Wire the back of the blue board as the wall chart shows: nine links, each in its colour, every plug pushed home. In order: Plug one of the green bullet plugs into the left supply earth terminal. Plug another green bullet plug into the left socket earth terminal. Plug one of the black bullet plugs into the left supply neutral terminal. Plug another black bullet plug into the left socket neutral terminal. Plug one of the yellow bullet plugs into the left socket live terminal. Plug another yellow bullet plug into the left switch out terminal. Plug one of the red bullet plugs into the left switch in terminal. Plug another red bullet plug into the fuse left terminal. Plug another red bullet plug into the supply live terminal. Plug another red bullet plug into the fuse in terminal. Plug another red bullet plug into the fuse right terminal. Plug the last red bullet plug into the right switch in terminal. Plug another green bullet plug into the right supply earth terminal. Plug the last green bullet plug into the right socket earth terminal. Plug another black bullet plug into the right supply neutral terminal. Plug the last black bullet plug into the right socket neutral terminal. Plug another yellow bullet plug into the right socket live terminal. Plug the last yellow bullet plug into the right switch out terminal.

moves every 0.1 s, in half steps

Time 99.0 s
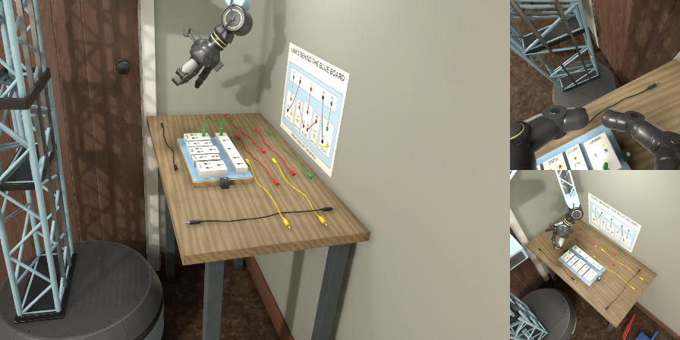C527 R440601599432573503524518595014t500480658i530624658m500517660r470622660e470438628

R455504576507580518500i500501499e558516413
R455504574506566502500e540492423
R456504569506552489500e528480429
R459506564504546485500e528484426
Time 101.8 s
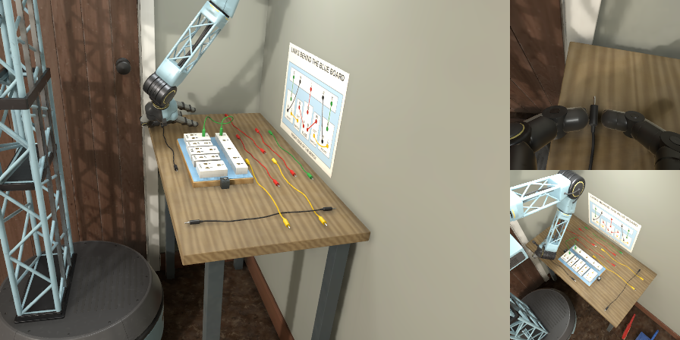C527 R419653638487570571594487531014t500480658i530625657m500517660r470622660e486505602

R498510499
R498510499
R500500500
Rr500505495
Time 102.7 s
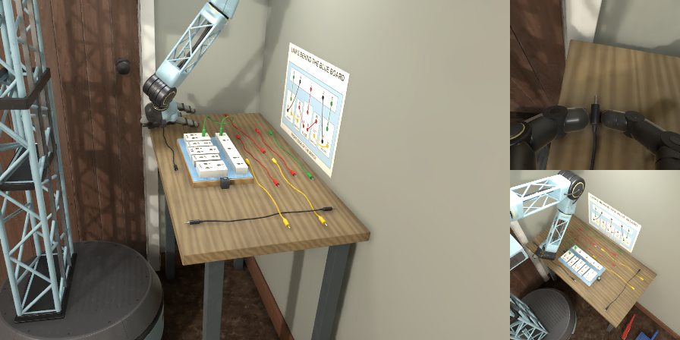C527 R418654638487570570594487531013t500481658i530625657m500517660r470626656e485506602

Rt500503501m500496500
Rt500505500m500495500
Rm500495500
Rt500504500m500495500
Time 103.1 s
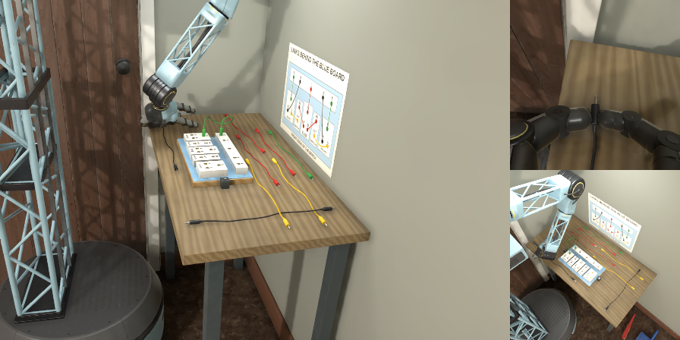C527 R418654638487570570594487531006t500484658i530625657m500513660r470624658e485506602

Rt500504500m500495500
Rt500499500m500499500
Rt500504497i500496503m500490494r500499501
Rt500510493i500493506m500482488r500495504
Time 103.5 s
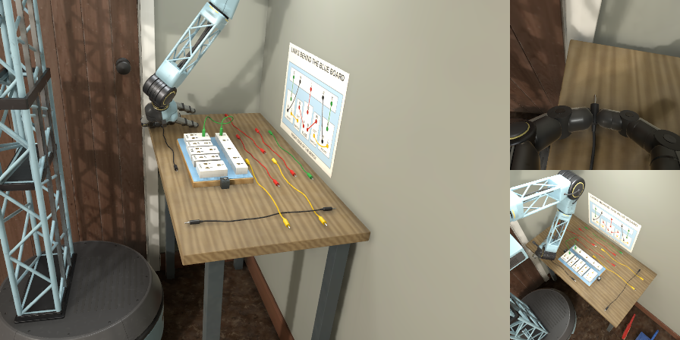C527 R418654638487570571594487531004t500485658i530624657m500512661r470624658e485506602

Rt500514490i500493506m500477483r500492507
Ri500492506r500491507
Rt500515490i500492506m500475483r500492506
Ri500492506r500492506
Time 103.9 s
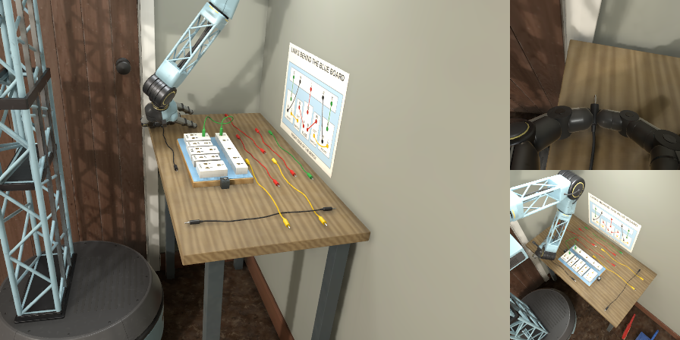C527 R418654638487570571594486531003t500485658i530615665m500512661r470617663e485506602

Ri500492505r500492506
Ri500492505
R498498499i500492505r500492506
R497494500i500492505
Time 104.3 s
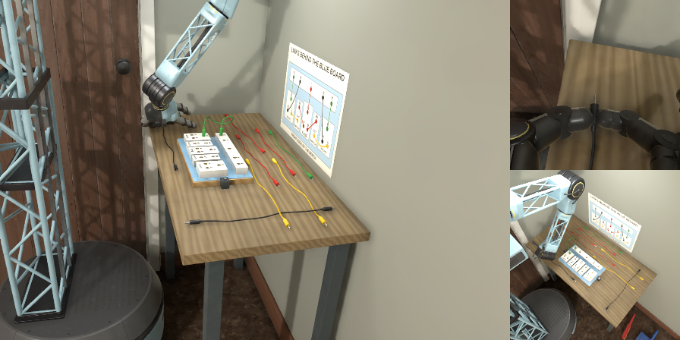C527 R419654638488570571594486531003t500485658i530605671m500512661r470615665e485506602

R498486499i500492504
R501476496
R503468490
R506464485i500496501
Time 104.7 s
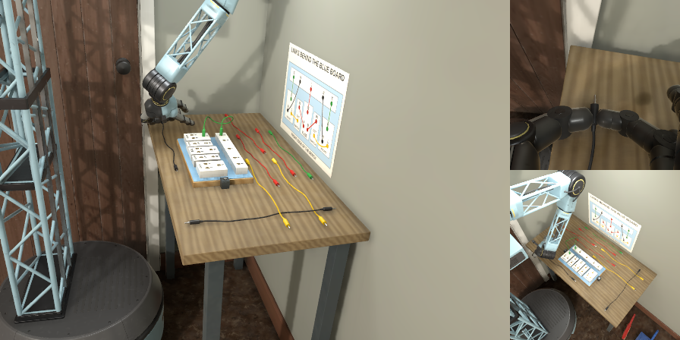C527 R419649637487570570594486531003t500485658i530597675m500512661r470609670e486501602

R505472486
hold
hold
hold
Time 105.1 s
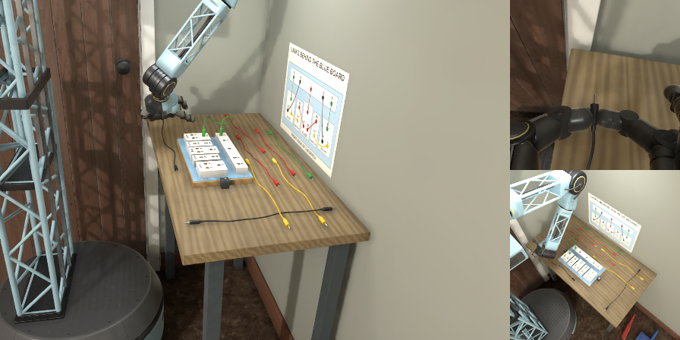C527 R419646635487570570594487531003t500485658i530594676m500512661r470609670e487498601

R502470501497496500500
R504440501496492499500
R505418504496490499500
R505406504494488501500e501384518
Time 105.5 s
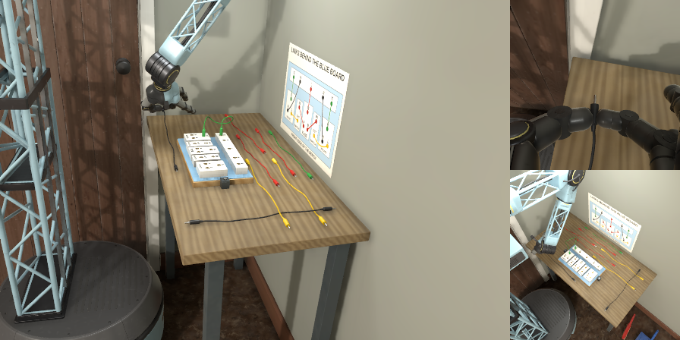C527 R420635635484571568593487535003t500485658i530594676m500512661r470608670e488485605

R506398502494486501500e495370516
R505402504494486501500e487372518
R505406506493486502500e479372514
R506408509492486501500e479370494
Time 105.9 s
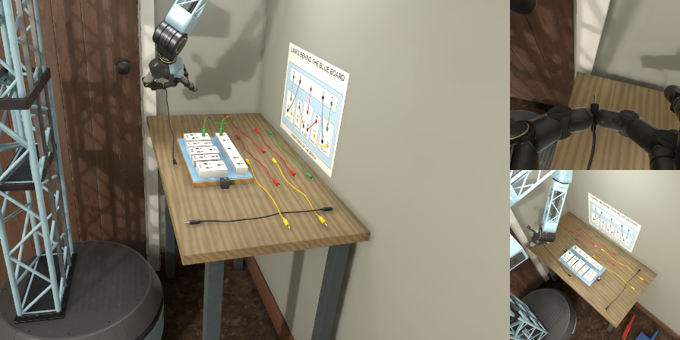C527 R421614636477575562589489545003t500485658i530594676m500512661r470608670e485457608

R507410508492486501500e477374480
R505412506493486502500e469376484
R506414509492486501500e460376487
R503416512492484501500e454380481
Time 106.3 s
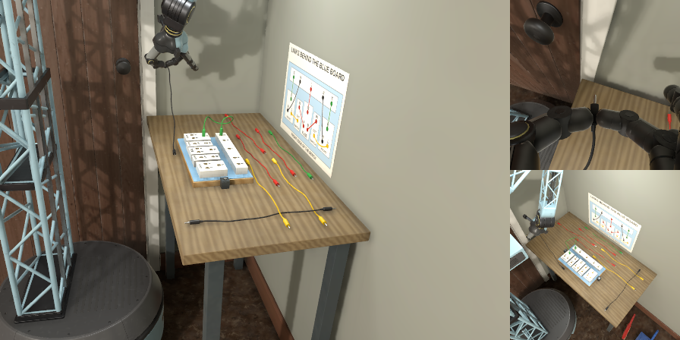C527 R422595637471578555584493554003t500485658i530594676m500511661r470608670e478430606

R504416511492484501500e450384473
R506416509492484501500e447388468
R507420510490484500500e444396468
R509428514488482499500e435404486
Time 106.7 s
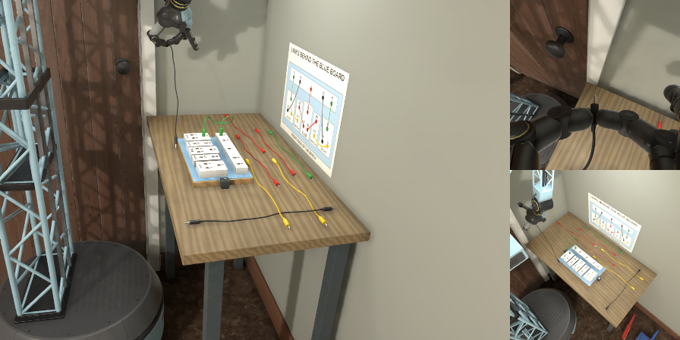C527 R423577639466582546577496564003t500485658i530594676m500511661r470608670e466406600

R512432514487482498500e420410513
R518442516486480495500e410420533
R525452516486478492500e410434543
R530458517483476490500e414446545
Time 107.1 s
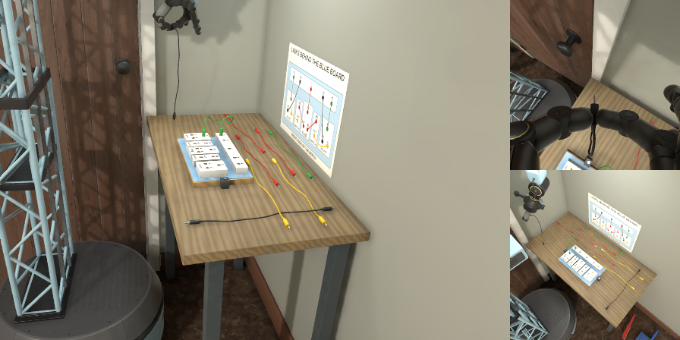C527 R427564642464587532566500575003t500485658i530594676m500511661r470608670e448388605

R541484518480472480500e431468548
R552520521478466469500e452496564
R549556522482468464500e483528572
R528590516488478469500
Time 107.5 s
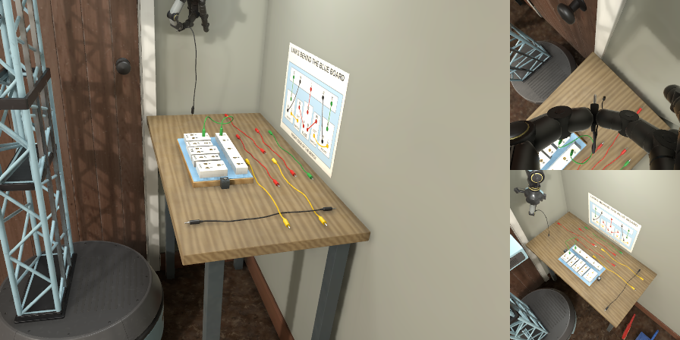C527 R437567645477596513548500588003t500485658i530594676m500511661r470608670e439387616

R509610504492488477500
R502612494494492481500
R499606492496494482500
R503604480497494478500e574606518
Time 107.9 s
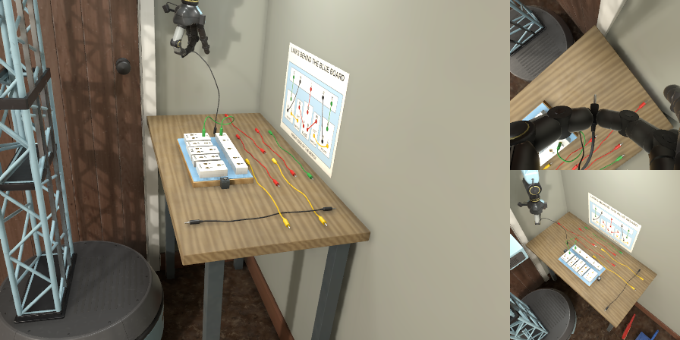C527 R439587645489599508542498591003t500485658i530594676m500511661r470608670e454406624

R518602459492494467500e548608539
R533590440490496457500e518602563
R546566425486502452500
R557542418480510450500
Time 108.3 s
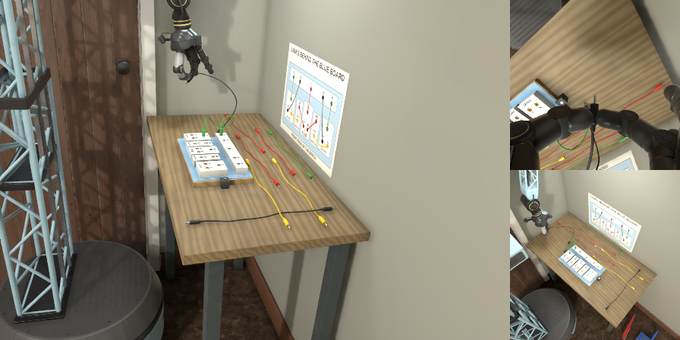C527 R446608634518598501538492592003t500485658i530594676m500511661r470608670e459427635

R567526410473520452500
R572522407468526456500
R576526402464528458500e442586591
R579536399464528461500e458604576
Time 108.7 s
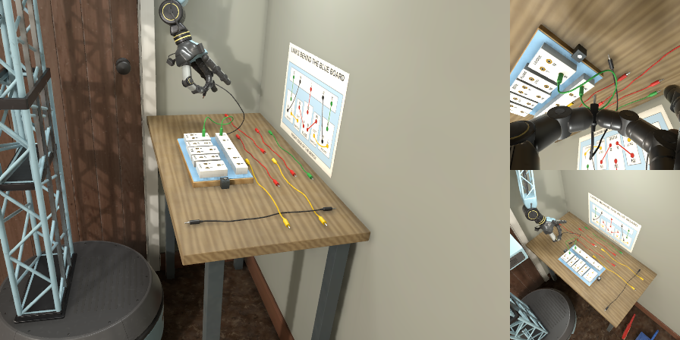C527 R463613614545586476552497586003t500485658i530594676m500511661r470608670e450441652

R577548398468526466500e476622555
R572562404472522471500e495632534
R557580418478516479500
R541584438485510486500
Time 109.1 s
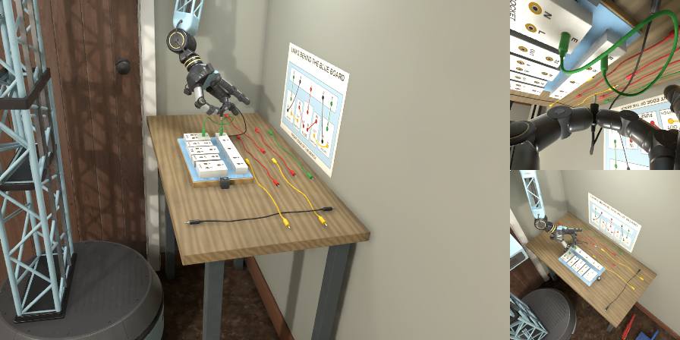C527 R478626594555568453565500576003t500485658i530594676m500511661r470608670e449467659

R518572466490504493500
R504550485
R498524496
R500508497
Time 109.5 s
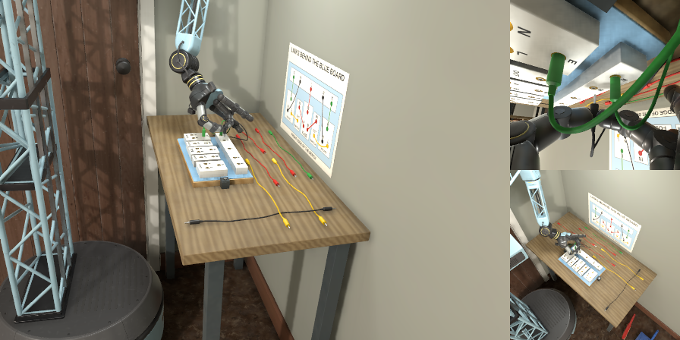C527 R481637590557564449566502575003t500485658i530594676m500511661r470608670e449481659

hold
hold
hold
R498500499
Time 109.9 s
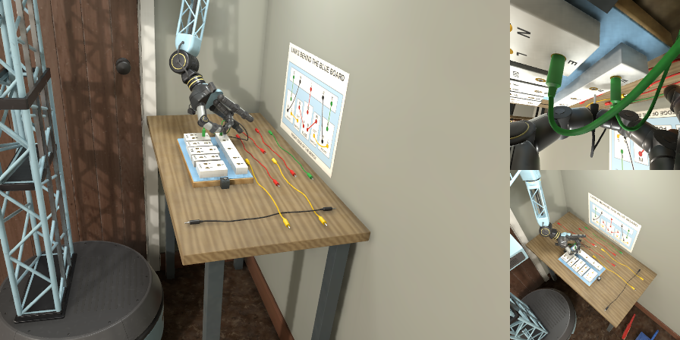C527 R481637590557565449566502575003t500485658i530594676m500511661r470608670e450481659

hold
hold
hold
hold
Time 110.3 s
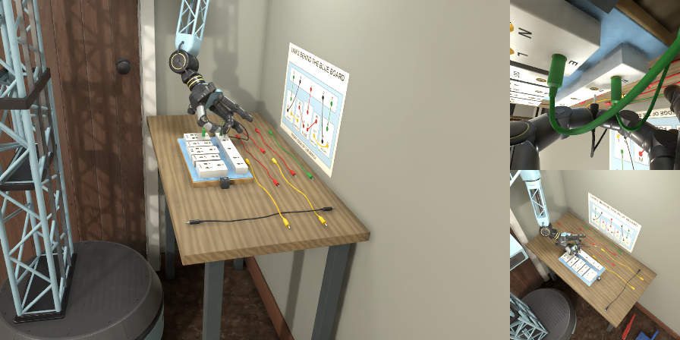C527 R481637590557565449566502575003t500485658i530594676m500511661r470608670e450481659

hold
hold
hold
hold
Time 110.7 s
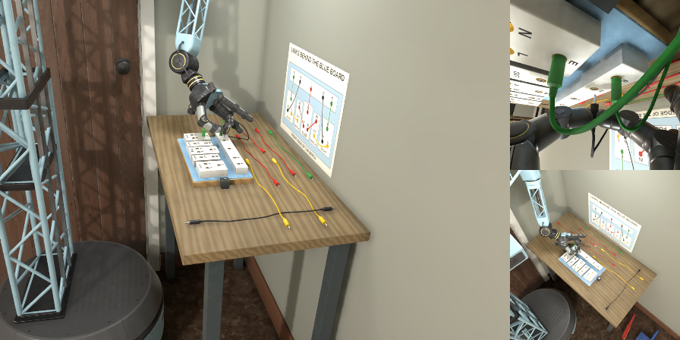C527 R481637590557565449566502575003t500485658i530594676m500511661r470608670e450481659

hold
hold
hold
hold
